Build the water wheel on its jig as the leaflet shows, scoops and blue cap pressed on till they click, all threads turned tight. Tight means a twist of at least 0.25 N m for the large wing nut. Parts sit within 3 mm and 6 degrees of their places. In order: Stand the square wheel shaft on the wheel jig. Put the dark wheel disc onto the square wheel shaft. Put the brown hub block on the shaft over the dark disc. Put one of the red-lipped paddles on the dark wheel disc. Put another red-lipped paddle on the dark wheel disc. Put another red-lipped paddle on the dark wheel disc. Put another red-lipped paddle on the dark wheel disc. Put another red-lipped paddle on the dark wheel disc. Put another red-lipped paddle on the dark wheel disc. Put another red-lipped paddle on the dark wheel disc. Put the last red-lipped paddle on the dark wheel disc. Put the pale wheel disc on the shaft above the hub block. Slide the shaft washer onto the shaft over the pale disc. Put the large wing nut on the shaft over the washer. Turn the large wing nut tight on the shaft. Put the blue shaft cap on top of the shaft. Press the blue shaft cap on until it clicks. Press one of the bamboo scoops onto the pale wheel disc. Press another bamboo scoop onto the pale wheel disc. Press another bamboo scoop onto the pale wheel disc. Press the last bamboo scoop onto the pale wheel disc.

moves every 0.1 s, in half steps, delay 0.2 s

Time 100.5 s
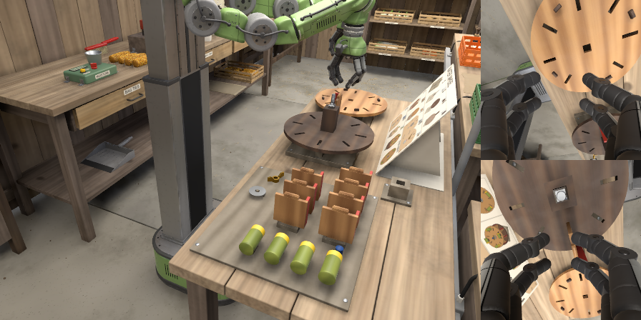C531 R586596538500600501425499566025t518480647i518520646m482521647r482479646e512555528 L607596629490599491569500427050t518533647i518467647m482467647r482533647e539551617

R489504416500536500500
R489510416498534500500
R487514417498534500500
R487516417500534500500
R487518419500534500500
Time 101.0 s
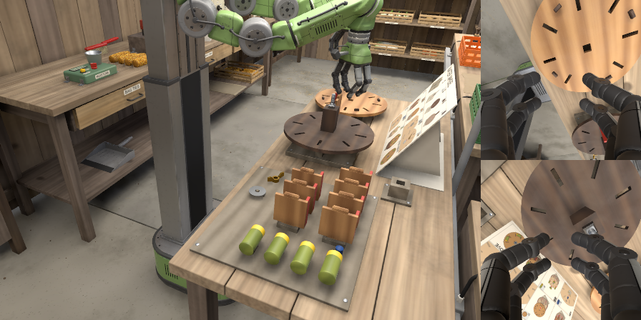C531 R583596515500600501451499587025t518480647i518520646m482521647r482479646e510557519 L607596629490599491569500427050t518533647i518467647m482467647r482533647e540551617

R489518418498536500500
R489520418498536500500
R489522420498534499500
R489524420500534498500
R489526420500536500500
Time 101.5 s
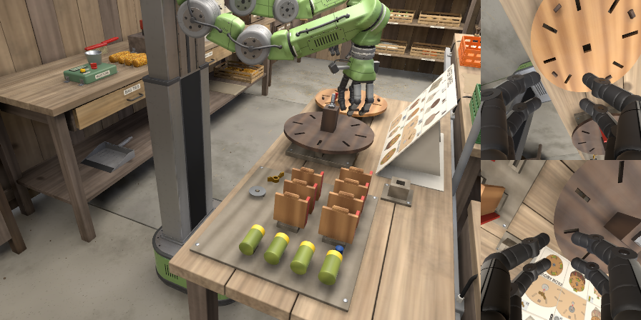C531 R581602493500600501482499598025t518480647i518520646m482521647r482479646e509560510 L607596629490599491569500427050t518533647i518467647m482467647r482533647e540551617

R489528420498534500500
R488530423498534499500
R488530423500534498500
R488530425500534500500
R490530430498532500500
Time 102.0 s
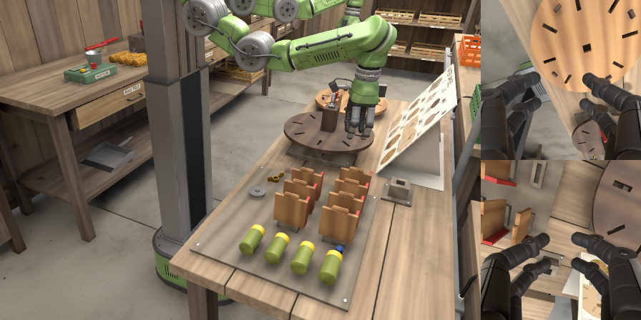C531 R579610470500600500518500598025t518480647i518520646m482521647r482479646e509563499 L607596629490599491569500427050t518533647i518467647m482467647r482533647e540551617

R492528438498528499500
R493520452498522499500
R493514469500516498500
R495506487
R497500497
